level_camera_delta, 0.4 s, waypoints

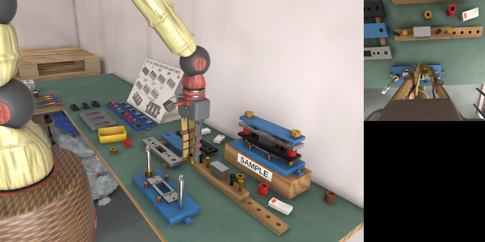R 39 411 741, 1 100 1, 55 0 -83, 25. Base. Camera 570, 1 38 92, 100 -2 0

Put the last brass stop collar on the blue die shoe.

R472461424499500501491 B500500500
